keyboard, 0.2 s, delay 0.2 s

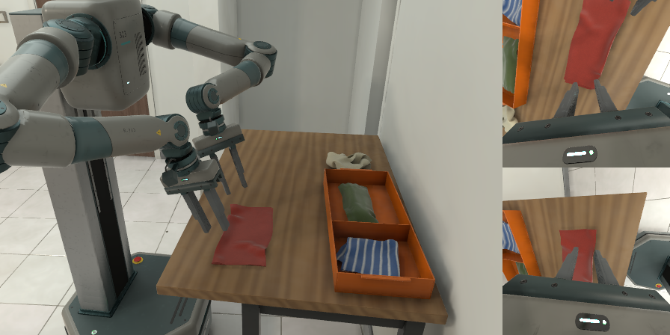R -89 542 770, 33 94 3, -91 31 28, 39. L -48 537 949, 30 94 -12, -91 25 -33, 39. Base. Camera 625, 0 45 89, 100 1 0

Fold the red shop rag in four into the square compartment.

R> d3 r2 s1 i1 e4 j1 z6 L> d8 r1 s2 k1 q7 j3 z6
